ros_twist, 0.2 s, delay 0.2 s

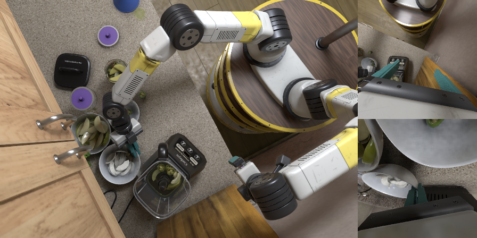R 752 -98 50, 23 64 -73, -95 -2 -31, 6. L 495 155 409, 0 0 -100, 0 100 0, 110. Camera 576 -65 1331, -3 -3 -100, -80 60 1

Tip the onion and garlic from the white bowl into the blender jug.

right_twist: {linear: {x: -0.011, y: -0.004, z: 0.085}, angular: {x: 0.01, y: 0.04, z: -0.05}}
right_gripper: {position: 0.000}
left_twist: {linear: {x: 0.000, y: 0.000, z: 0.000}, angular: {x: 0.00, y: 0.00, z: 0.00}}
left_gripper: {position: 0.110}
